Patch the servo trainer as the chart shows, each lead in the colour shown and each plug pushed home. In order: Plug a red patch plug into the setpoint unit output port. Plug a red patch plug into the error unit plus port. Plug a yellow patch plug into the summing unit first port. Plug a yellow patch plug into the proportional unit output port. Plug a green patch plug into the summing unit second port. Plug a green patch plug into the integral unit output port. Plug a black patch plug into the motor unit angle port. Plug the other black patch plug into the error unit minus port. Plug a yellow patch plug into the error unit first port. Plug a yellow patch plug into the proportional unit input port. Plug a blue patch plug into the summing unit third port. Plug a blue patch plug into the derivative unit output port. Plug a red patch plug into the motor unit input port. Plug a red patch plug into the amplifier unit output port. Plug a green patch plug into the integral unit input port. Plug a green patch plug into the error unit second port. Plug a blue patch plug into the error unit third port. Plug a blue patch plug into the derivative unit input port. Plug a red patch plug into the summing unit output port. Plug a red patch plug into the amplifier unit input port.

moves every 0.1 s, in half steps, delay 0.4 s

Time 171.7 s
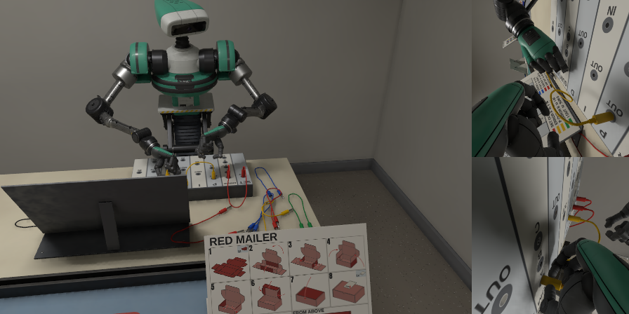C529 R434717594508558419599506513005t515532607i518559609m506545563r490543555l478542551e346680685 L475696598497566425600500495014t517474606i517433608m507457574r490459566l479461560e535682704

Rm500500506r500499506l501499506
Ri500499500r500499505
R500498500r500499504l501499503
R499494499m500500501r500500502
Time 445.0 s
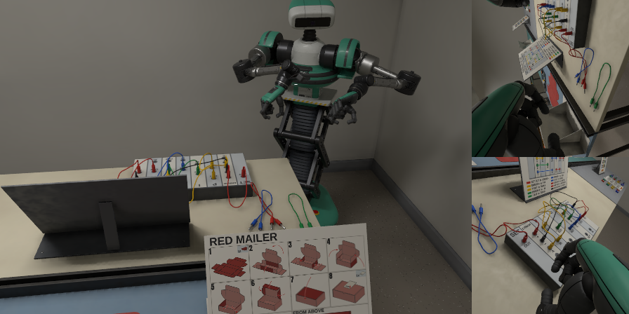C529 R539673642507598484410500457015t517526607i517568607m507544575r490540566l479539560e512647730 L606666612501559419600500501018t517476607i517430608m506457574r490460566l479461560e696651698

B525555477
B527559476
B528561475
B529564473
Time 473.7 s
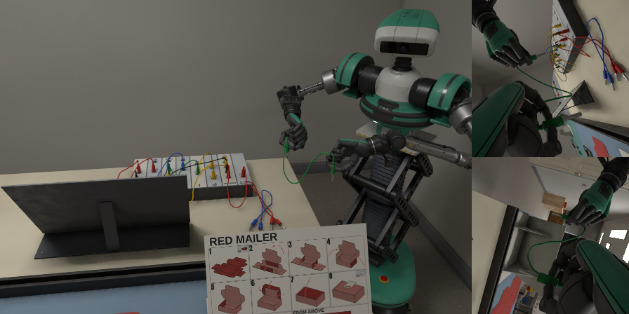C529 R545670572439544434573500432002t517534606i519557607m507545563r490544556l478542550e562669699 L578670535428544446560500420002t518466606i519444608m507455563r490458556l478458551e707663536

hold
hold
hold
B499498501
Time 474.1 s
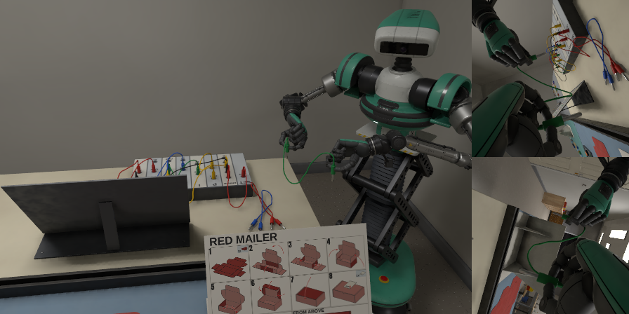C529 R545670572439543434573500432002t517534606i519557607m507545563r490544556l478542550e566677695 L578670535428544446560500420002t518466606i519444608m507455563r490458556l478458551e707663536

B496494503
B494489506
B491484508
B489480510
R500498503 B487477513
B485473515
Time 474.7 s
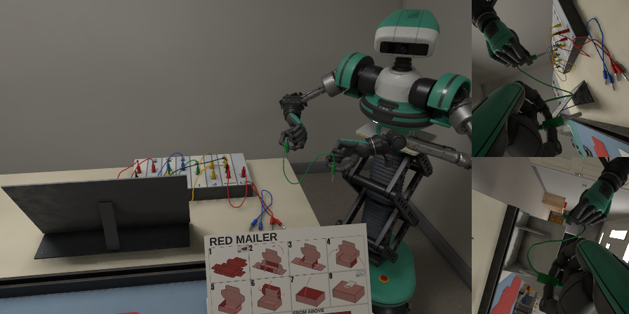C529 R545670572439544434573500432002t517534606i519557607m507545563r490544556l478542550e566677696 L578670536429544446560500420002t518466606i519444608m507455563r490458556l478458551e707663537

B483469516
B481465518
B479462520
B478460521
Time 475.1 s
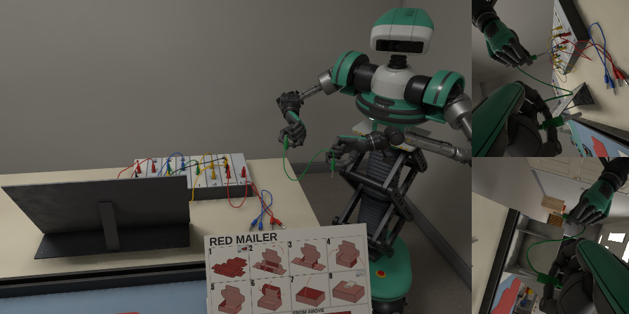C529 R545670578441543432575500434002t517534606i519557607m507545563r490544556l478542550e562677702 L579670542430544444563500422002t518466606i519444608m507455563r490458556l478458551e708663547

B477458522
B475455524
B474453525
B474451526
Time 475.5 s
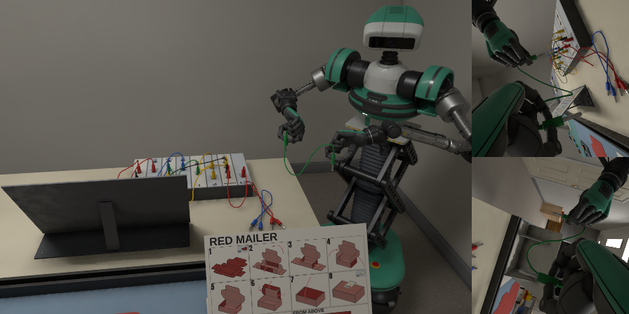C529 R545670587444544429579500438002t517534606i519557607m507545563r490544556l478542550e556677712 L581670553433544440567500426002t518466606i519444608m507455563r490458556l478458551e710663565

B473450526
B472449526
B472449526
B473449527
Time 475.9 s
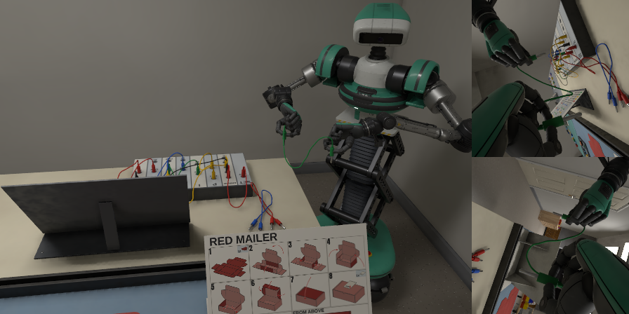C529 R545670599449544425583500444002t517534606i519557607m507545563r490544556l478542550e547677725 L583670568438544435572500430002t518466606i519444608m507455563r490458556l478458551e711663589

B473450527
B473451526
B474452525
B475453524
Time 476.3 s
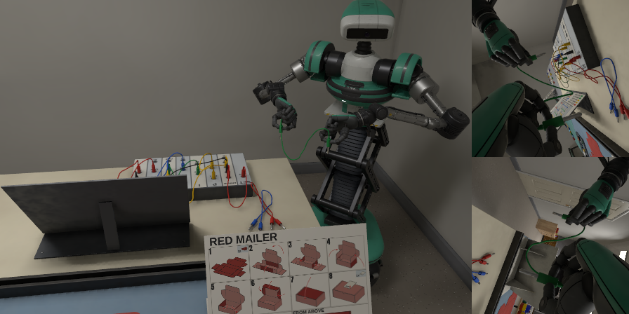C529 R543670614455543422587500450002t517534606i519557607m507545563r490544556l478542550e535677739 L584670585443544431577500436002t518466606i519444608m507455563r490458556l478458551e709663616

B476455524
B477458523
B478460521
B479463519
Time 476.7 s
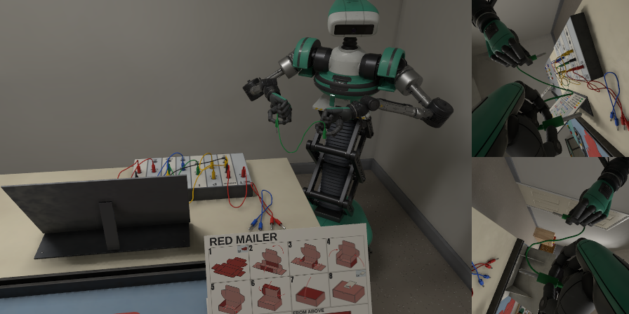C529 R541670627462543419590500457002t517534606i519557607m507545563r490544556l478542550e523677751 L583670602448544427582500442002t518466606i519444608m507455563r490458556l478458551e706663642

B481466518
B483470516
B485474514
B487478512
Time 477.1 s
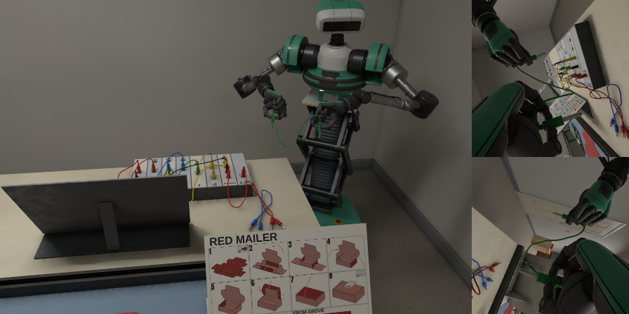C529 R537670639468543416593500464002t517534606i519557607m507545563r490544556l478542550e509677763 L581670618454544423586500449002t518466606i519444608m507455563r490458556l478458551e701663669

B490481510
B492485507
B494490505
B497494503
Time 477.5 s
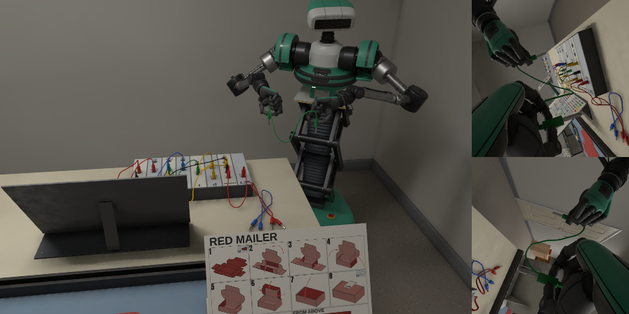C529 R534670647471543415595500468002t517534606i519557607m507545563r490544556l478542550e503677768 L580670627457544421588500452002t518466606i519444608m507455563r490458556l478458551e698663680

hold
B500495502
B501490505
B502483508
